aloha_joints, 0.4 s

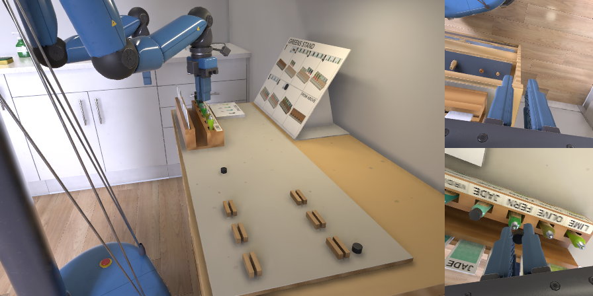R joints -23 12 95 0 -107 -165, 470 -50 127, 0 0 -100, 14 -99 0, 15. L joints 9 -3 114 1 -111 -30, 405 265 134, 0 -1 -100, 37 93 -1, 19. Torso joints 778. Base. Camera -3 -861 387, 50 75 -43, 83 -56 -3
[0.159, -0.051, 1.988, 0.014, -1.939, -0.529, 0.20, -0.402, 0.203, 1.662, -0.001, -1.869, -2.886, 0.16, 0.778, 0.000, 0.000, 0.000]

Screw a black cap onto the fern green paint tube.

[0.159, -0.051, 1.988, 0.014, -1.939, -0.529, 0.20, -0.413, 0.211, 1.643, -0.002, -1.858, -2.911, 0.00, 0.778, 0.000, 0.000, 0.000]
